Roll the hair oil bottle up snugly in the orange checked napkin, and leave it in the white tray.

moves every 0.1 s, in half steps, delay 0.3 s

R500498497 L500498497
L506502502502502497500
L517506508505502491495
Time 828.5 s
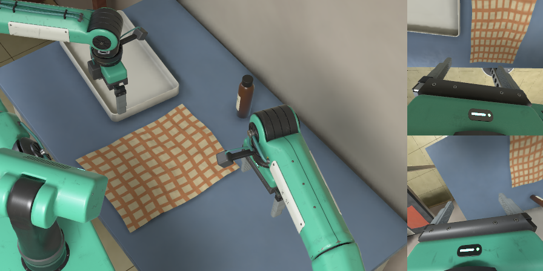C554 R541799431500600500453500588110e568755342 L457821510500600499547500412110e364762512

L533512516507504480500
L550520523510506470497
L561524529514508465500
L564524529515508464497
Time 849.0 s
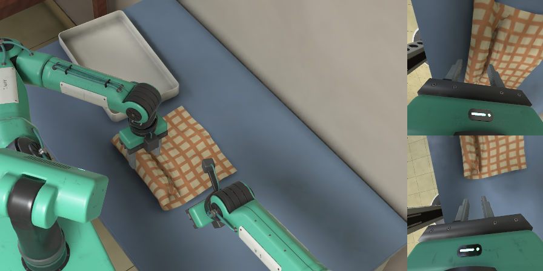C554 R510848447470586541582501558030e573781346 L478862489500600497581502558061e391813527

hold
L500500497
L503512500
L506528502502500501497
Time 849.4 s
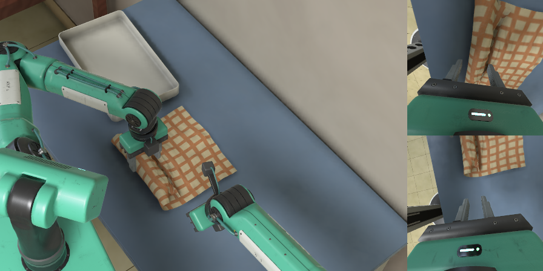C554 R511848445471587541582500558030e574780344 L478862488500600499582500558061e393816527

L506540502
L503544500
L500540500501500498500
L498534499
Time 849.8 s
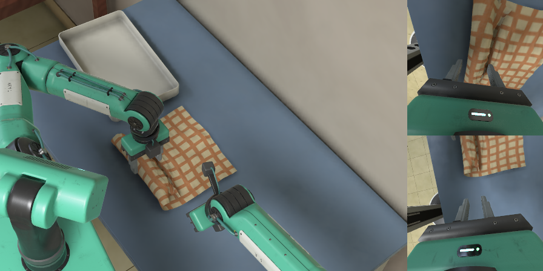C554 R511848445471587541582500558030e574780344 L478865488499600500582501558061e394817526

L500518497
L500506497
L500498497500500500497
L500498497500500500492
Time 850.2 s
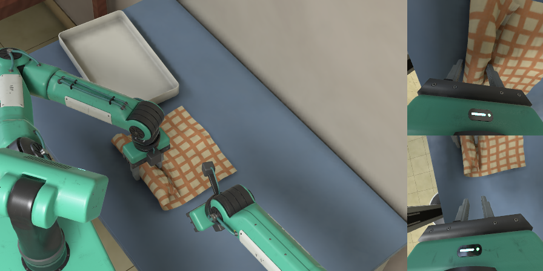C554 R511848445471587541582500558030e574780344 L479875489500600500582500558058e393820525

hold
L498498499500500500492
hold
L500498497500500500492
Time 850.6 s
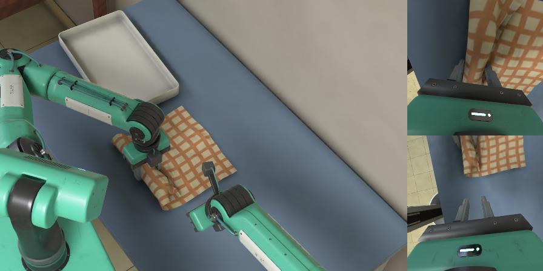C554 R511848445471587541582500558030e574780344 L479875489500600500582500558050e393820525

hold
hold
L498496499496500505500
L498494499493500510500
L500492497488500519500
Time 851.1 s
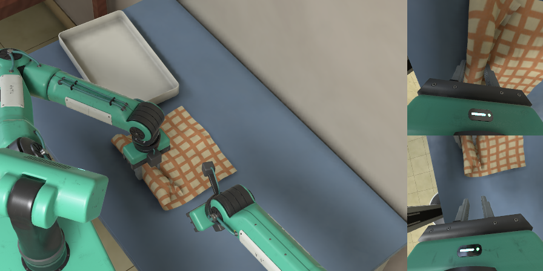C554 R511848445471587541582500558030e574780344 L479875489500600500582500558043e393820525

L500492497483500525500
L498494496481500528500
L496496495478500529500
L496496495478500529500e540512503
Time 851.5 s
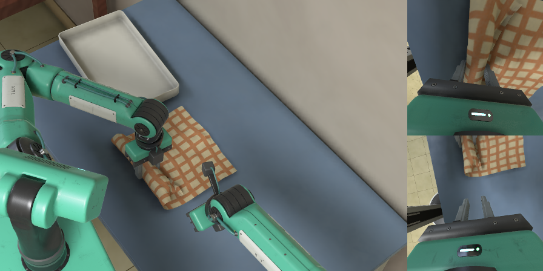C554 R511848445471587541582500558030e574780344 L479874489493600495581509558043e396822525

L497496498482500527500e538500506
L498498499486500522500
L500500497489500514511e523500503
hold
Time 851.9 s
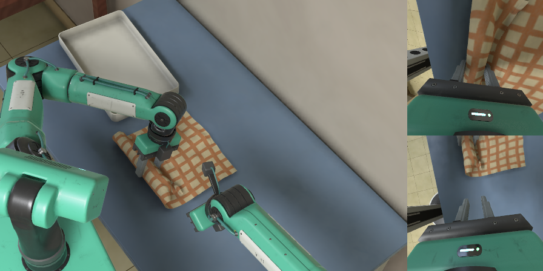C554 R511848445471587541582500558030e574780344 L479874488472594480577534554043e404827525

hold
hold
hold
L500502497504500495500e495492504
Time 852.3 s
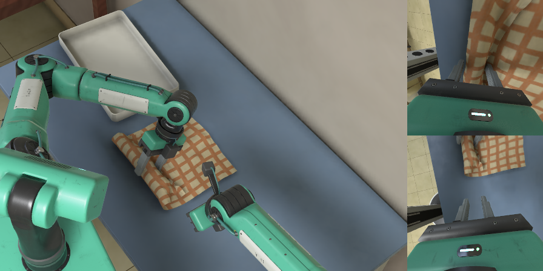C554 R511848445471587541582500558030e574780344 L478873488462588473572547551054e408826526

L500504497509500489500e488480506
L498506499516498479500
L498506499521498473500e465470506
L501506498523500470500
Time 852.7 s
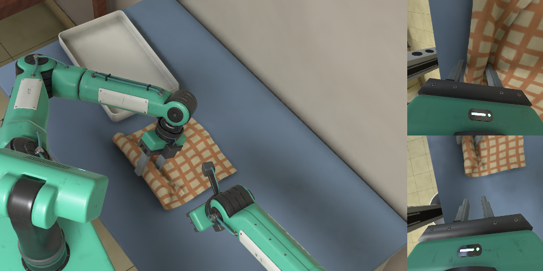C554 R511848445471587541582500558030e574780344 L479874488463589474573546551054e408825526

L504506501523502467500
L506506502522500469500
L508504503519500472500
L514490508515500481500
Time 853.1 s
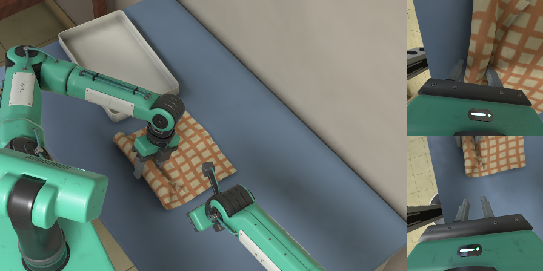C554 R511848445471587541582500558030e574780344 L479875489479597486579525556054e402819528

L522476514507500490500
L530466520
L535468524
L539472525
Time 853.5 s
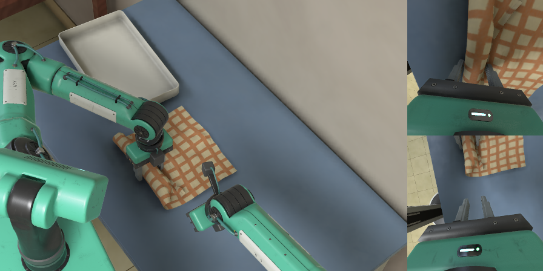C554 R511848445471587541582500558030e574780344 L480876489497600498582503558054e396816527

L540478526
L541484529
L542492530
L544496531
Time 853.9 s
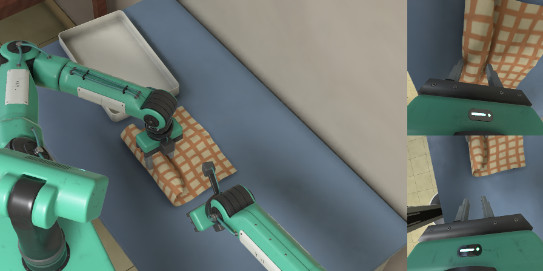C554 R511848445471587541582500558030e574780344 L488870495500600500582501558054e400817528

L545500530501500498500
L542506530
L538514526
L527514521e524508498
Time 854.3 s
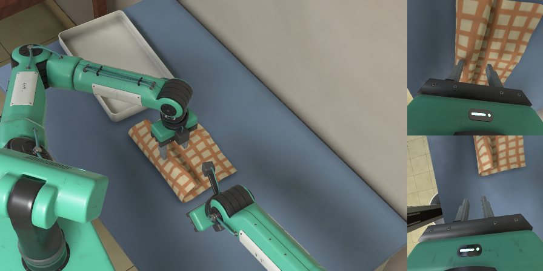C554 R511848445471587541582500558030e574780344 L497868502499600499582501558054e408820528

L519508515e516504499
L508488506e509496502
L495464496502500497492
L461462472
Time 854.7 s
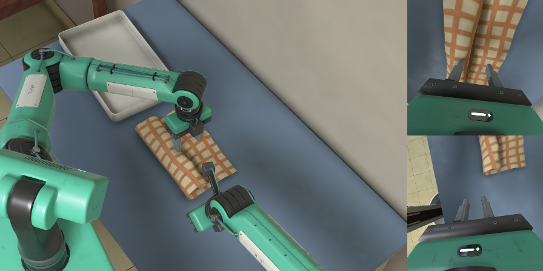C554 R511848445471587541582500558030e573780345 L505868507499600499582501558054e414822528

L429478445501500498492
L411494432
L413500436500500500494
L432504448
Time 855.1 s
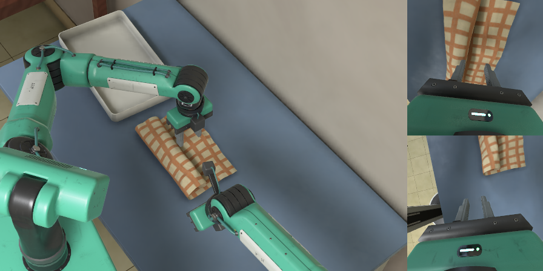C554 R511848446471587541582500558030e574780345 L504863506500600500581500558046e413819529

L451504462
L474502478499500502500
hold
hold
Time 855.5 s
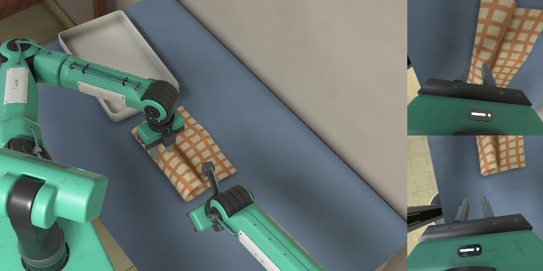C554 R511848445471587541582500558030e574780344 L487863494501600500581499558032e400814528

hold
L497518498
L495536496
L505538504
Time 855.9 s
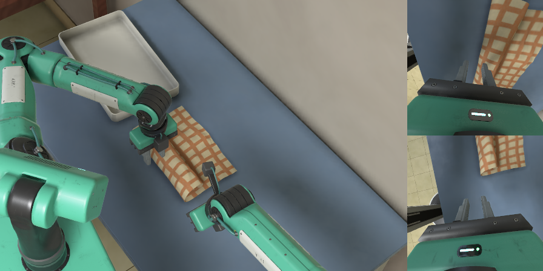C554 R511848445471587541582500558030e574780344 L484863492500600500581500558032e397813528

L519524512
L531504519
L538488526
L542484530
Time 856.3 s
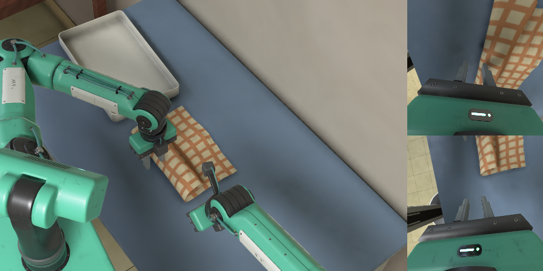C554 R511848445471587541582500558030e574780344 L483869492500600500581500558032e397815528

L544488531e540510503
L545494530
L546502533
L544508531
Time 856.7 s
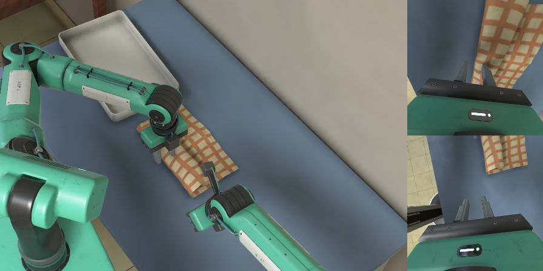C554 R511848445471587541582500558030e574780344 L491868498500600500581500558032e402818528

L542512530
L542508530
L542502530
L544496531
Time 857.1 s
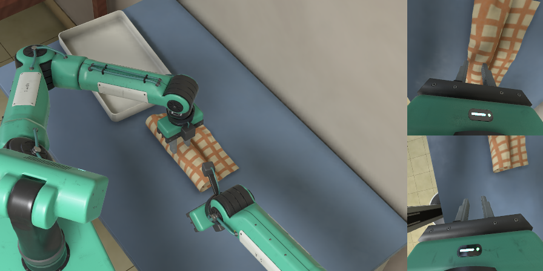C554 R511848445471587541582500558030e574780344 L501867504500600500582500558032e410820528

L544494531
L544500531
L544506531
L538512526
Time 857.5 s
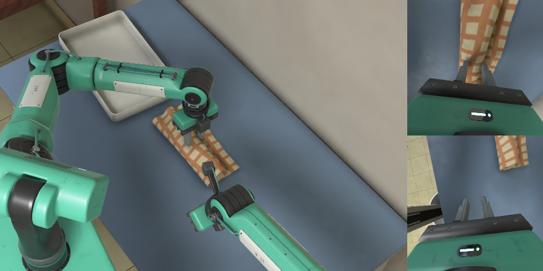C554 R511848445471587541582500558030e573780345 L510868511500600500581501558032e418823528

L530512520
L521504516
L511490509503500500497
L486472489e491486505
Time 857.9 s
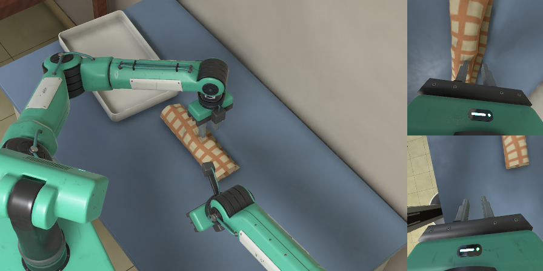C554 R511848445471587541582500558030e574780345 L519867518499600499581501558032e427824527

L458458465501500498497e467478510
L429470448
L416492438
L427504447
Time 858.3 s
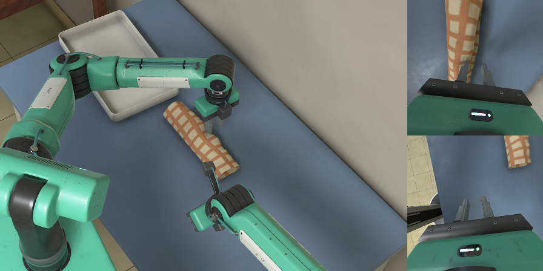C554 R511848446471587541582500558030e574780345 L522866519499600500582501558029e429823527

L448504460
L474502478
L490500490499500502497
L500498497500500500497
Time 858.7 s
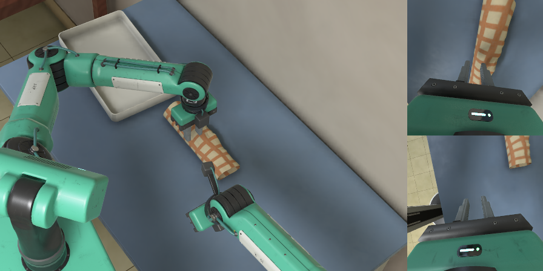C554 R510848445471587541582500558030e574780344 L507863509500600500581500558026e416820529

hold
hold
hold
L500516500
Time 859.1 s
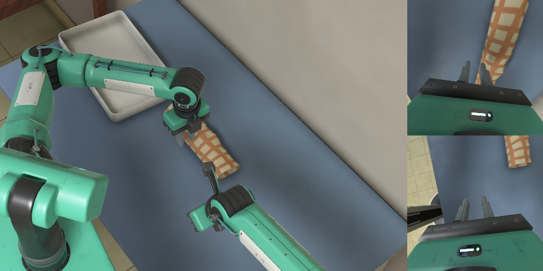C554 R511848445471587541582500558030e574780344 L503863506500600500581500558023e413820529

L504532501
L512534507
L520524513
L530506520
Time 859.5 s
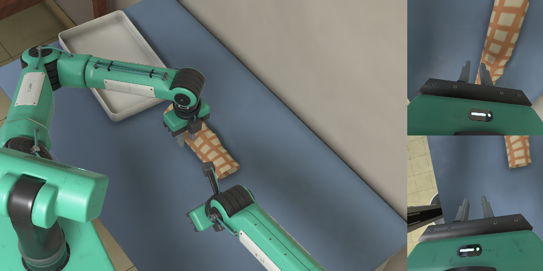C554 R511848445471587541582500558030e574780344 L504865507500600500581500558023e413820528

L537490524
L542484527
L544490529
L542498530
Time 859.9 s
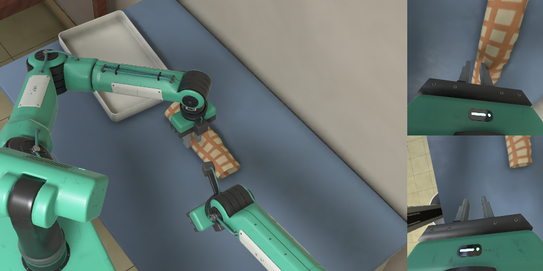C554 R511848445471587541582500558030e574780344 L509869510500600500581500558023e416823528

L542502530
L542504530e544502496
L540506530e544498496
L541504529
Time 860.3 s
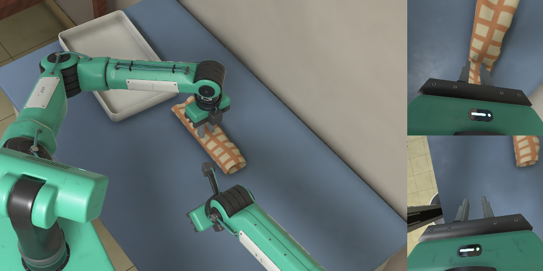C554 R511848445471587541582500558030e574780344 L518867517500600500582500558023e424824527

L541502529
L542498530
L542502530
L538506526
